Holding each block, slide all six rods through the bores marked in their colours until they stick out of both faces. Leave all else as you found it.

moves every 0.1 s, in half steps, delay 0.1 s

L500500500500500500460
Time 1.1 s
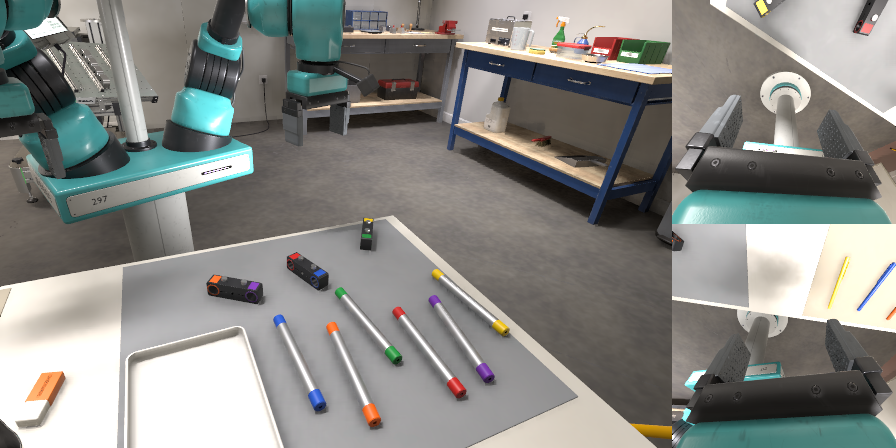C529 R403555362500600500428500431094 L493558428500600500427500432094

R509502505500498500500 L509502495500500500460
R523508510498496499500 L524506489498502499460
R547516522498492499500 L548512475497504498460
R569522535497488498500 L574516462495506496460
R586528540497484495500 L590522454495508496468
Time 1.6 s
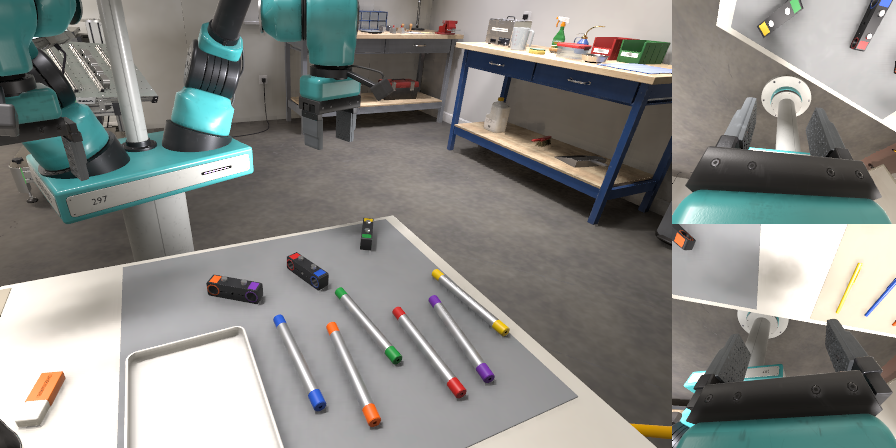C529 R411557365501600499431500428094 L501560424501600498425500433058

R590530544497482495500 L594522449495508493500
R592530545497482495500 L598522448495508493500
R594530546497482495500 L598522448494508495500
R596530546497482495500 L599524449494508495500
R595530545497482495500 L597522449494508495500
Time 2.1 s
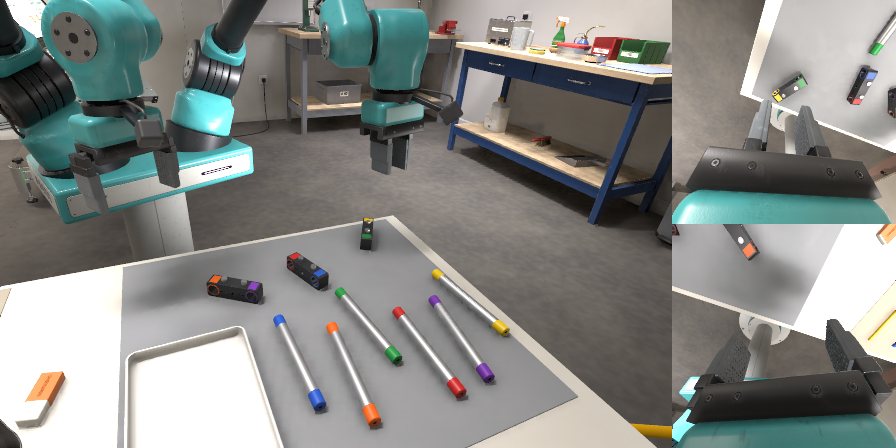C529 R436566377505600496444500417094 L527566410505600494421500439031

R595530545498482493500 L593522451494508495500
R594530546498482493500 L586520453494508495500
R595528545498482493500 L567516464495506496500
R596530546499482494500 L544512476497504498500
R594530546499484494500 L523504487
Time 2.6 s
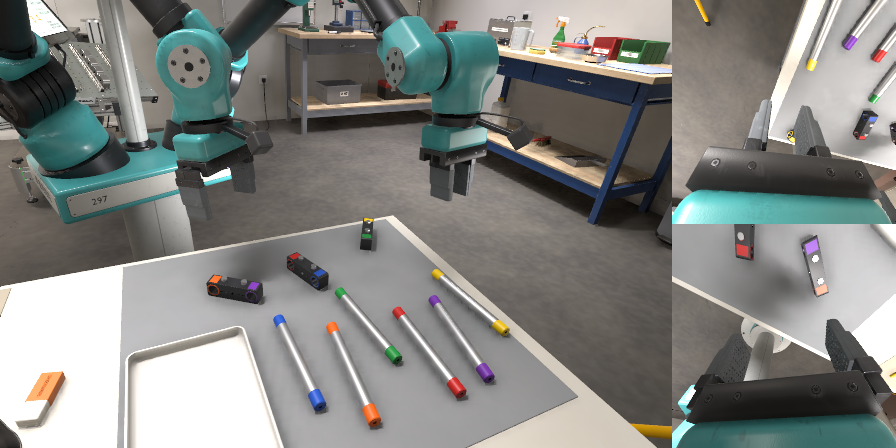C529 R462574390511599495459500409094 L550571399507599489417500445031

R592530545497482495500
R593528543498482493500 L501500498
R595530545498482493500
R595530547498482493500
R594528546499484494500
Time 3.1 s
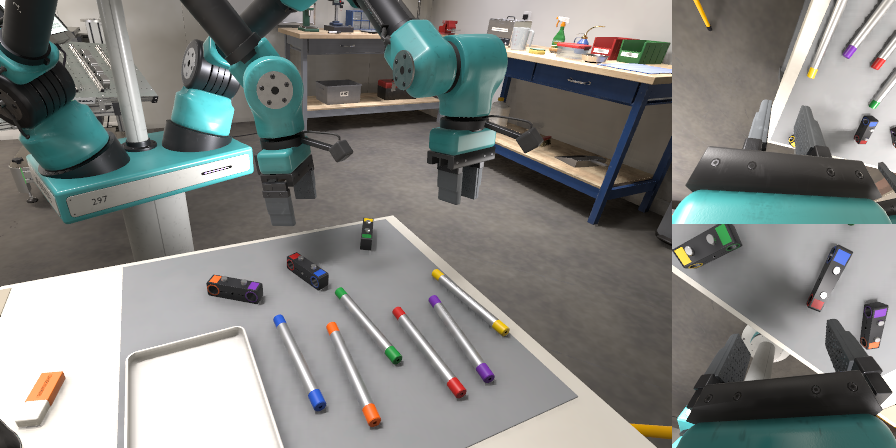C529 R488582403517598495475500403094 L551571398508599488416500445031

R589528543499484494500
R583526540499484494500
R562520531499488494500
R539512518500492497500
R518506509500496497500
